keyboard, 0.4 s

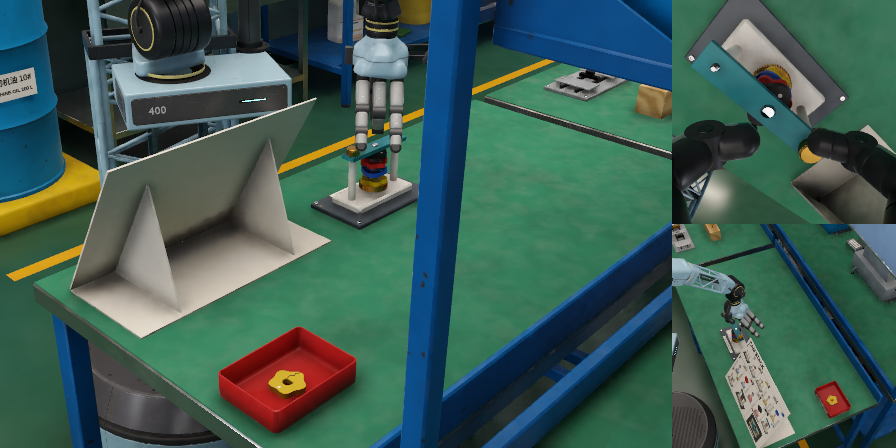R 89 626 1557, -1 100 -3, -2 -3 -100, 34, tips 0 -30 158, 30 122 159, 0 28 160, -30 124 158. Base. Camera 1640, 1 47 88, 100 -2 0

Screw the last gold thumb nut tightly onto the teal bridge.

> d72 f26 w43 q33 x1 index 0 1 -2
